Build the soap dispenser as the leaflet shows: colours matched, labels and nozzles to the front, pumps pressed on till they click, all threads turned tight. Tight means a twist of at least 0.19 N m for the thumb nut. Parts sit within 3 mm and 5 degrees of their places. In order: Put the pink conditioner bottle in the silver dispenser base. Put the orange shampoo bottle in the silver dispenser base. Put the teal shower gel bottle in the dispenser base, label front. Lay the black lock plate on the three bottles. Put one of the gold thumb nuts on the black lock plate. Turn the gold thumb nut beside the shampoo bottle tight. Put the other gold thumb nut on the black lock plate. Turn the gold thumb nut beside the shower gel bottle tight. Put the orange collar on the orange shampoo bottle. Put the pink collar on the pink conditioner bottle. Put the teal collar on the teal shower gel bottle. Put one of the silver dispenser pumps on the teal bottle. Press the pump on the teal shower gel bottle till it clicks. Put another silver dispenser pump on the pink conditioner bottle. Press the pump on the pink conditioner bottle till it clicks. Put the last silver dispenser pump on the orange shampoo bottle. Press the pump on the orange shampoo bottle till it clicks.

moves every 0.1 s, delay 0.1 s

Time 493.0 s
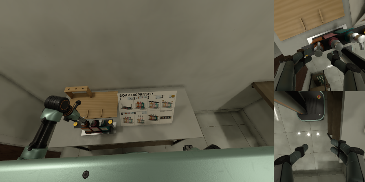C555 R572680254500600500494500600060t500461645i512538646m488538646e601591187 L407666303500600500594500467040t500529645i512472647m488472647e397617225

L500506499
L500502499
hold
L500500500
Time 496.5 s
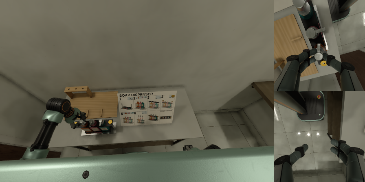C555 R572680254500600500494500600060t500461645i512538646m488538646e601591187 L406669303500600500463500407012t500516644i512486646m488486646e398618224

L500499500500544500500
L500500500501544500500
L500500500501543500500
L500499500500543500500
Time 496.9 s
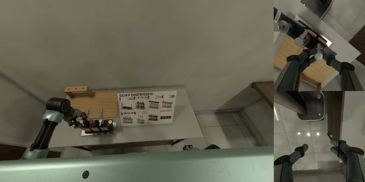C555 R572680254500600500494500600060t500461645i512538646m488538646e601591186 L406669303500600500416501445012t500516644i512486646m488486646e398618224

L500499500500540500500
L500499500500527500500
hold
hold
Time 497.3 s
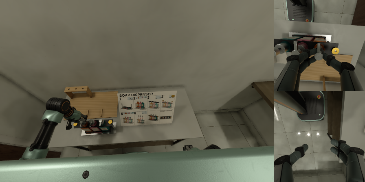C555 R572680254500600500494500600060t500461645i512538646m488538646e601591187 L406669303501600500400501494012t500516644i512486646m488486646e398618225

hold
hold
L500501499
L500503499
L500504499
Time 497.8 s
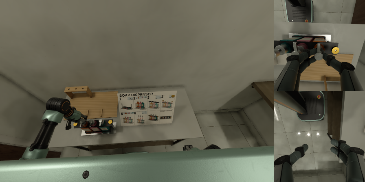C555 R572680254500600500494500600060t500461645i512538646m488538646e601591187 L406669303501600500400501495012t500516644i512486646m488486646e398618225

L500505500
L500506500
L500508500
L500508499
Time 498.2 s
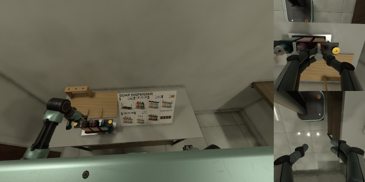C555 R572680254500600500494500600060t500461645i512538646m488538646e601591187 L406670304501600501400501495012t500516644i512486646m488486646e398618225

L499500500
hold
L499501501500500500500
hold
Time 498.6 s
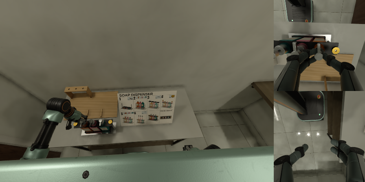C555 R572680254500600500494500600060t500461645i512538646m488538646e601591187 L406669304501600500400501495012t500516644i512486646m488486646e398618225

hold
hold
L500501499
L500500499
L500499499
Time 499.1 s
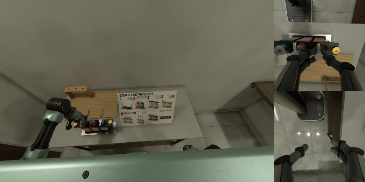C555 R572680254500600500494500600060t500461645i512538646m488538646e601591187 L406669304501600501400501495012t500516644i512486646m488486646e398618225

L500498500
L500497500
L500496500
L500499499
hold
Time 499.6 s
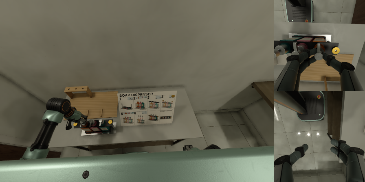C555 R572680254500600500494500600060t500461645i512538646m488538646e601591186 L406669303501600500400501495012t500516644i512486646m488486646e398618224

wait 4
Lt500478489i500518492m500518492
L500499500t500489496i500509497m500509497
Lt500501500i500500501m500500501
Lt500502500i500498500m500498500
Lt500502500i500497500m500497500
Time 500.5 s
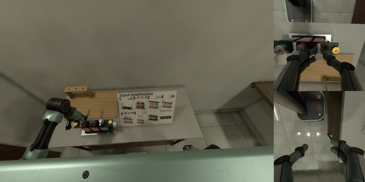C555 R572680254500600500494500600060t500461645i512538646m488538646e601591187 L406669303501600501400501495015t500517645i512485647m488485647e398618224

Lt500503499i500496499m500496499
Lt500508500i500490500m500491500
hold
Lm500494500
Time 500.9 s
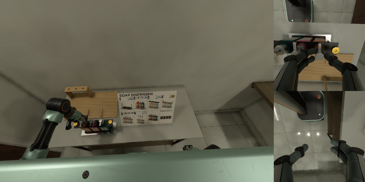C555 R572680254500600500494500600060t500461645i512538646m488538646e601591187 L406669303501600501400501495027t500523645i512479646m488479647e398618224

Lt500502501i500498500
Li500499500m500498500
L500496499t500505501i500495500m500494500
L500492499t500505500
L500484499
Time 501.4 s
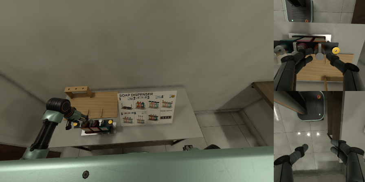C555 R572680254500600500494500600060t500461645i512538646m488538646e601591187 L406669303501600501400501495036t500527646i512474647m488474647e398618224

L500476500
L500475500i500499500
L500481500
L501489500
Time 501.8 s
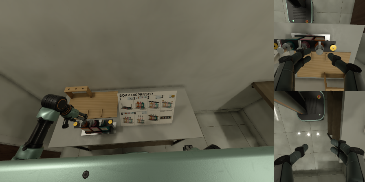C555 R572680254500600500494500600060t500461645i512538646m488538646e601591187 L406661303500600501400500495044t500531646i512470647m488470647e393615226

L500495500
hold
L500499499
hold
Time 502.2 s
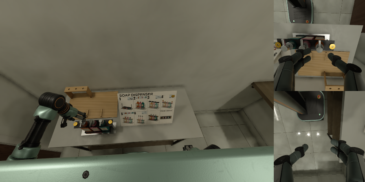C555 R572680254500600500494500600060t500461645i512538646m488538646e601591187 L406658303501600501400501495044t500531646i512470647m488470647e391614226

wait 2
L500498496t500505500i500495500m500495500
L501495490t500513500i500487500m500487500
L501491481t500517500i500483500m500483500
L501488472
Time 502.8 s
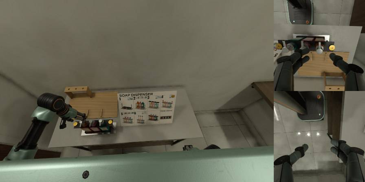C555 R572680254500600500494500600060t500461645i512538646m488538646e601591186 L406657301501600501400501495059t500539646i512463647m488463647e389612225

L501486468
L502486469500500500500
L502489476
L502493484
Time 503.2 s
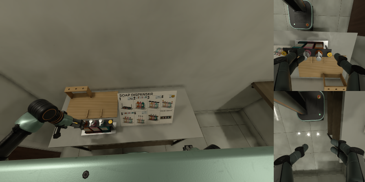C555 R572680254500600500494500600060t500461645i512538646m488538646e601591187 L407651289500600501400500495079t500549646i512453647m488452647e374595218

L502497493
hold
hold
L500499500
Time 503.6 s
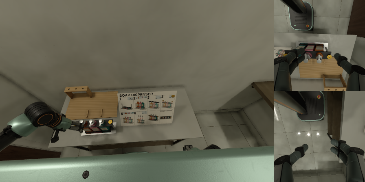C555 R572680254500600500494500600060t500461645i512538646m488538646e601591186 L408650286500600501400500495079t500549646i512453647m488452647e366582218

hold
hold
hold
hold
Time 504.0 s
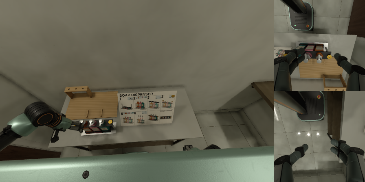C555 R572680254500600500494500600060t500461645i512538646m488538646e601591187 L408650286500600501400500495079t500549646i512453647m488452647e366582219

hold
hold
hold
hold
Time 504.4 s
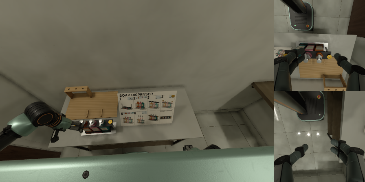C555 R572680254500600500494500600060t500461645i512538646m488538646e601591187 L408650286500600501400500495079t500549646i512453647m488452647e366582218

done
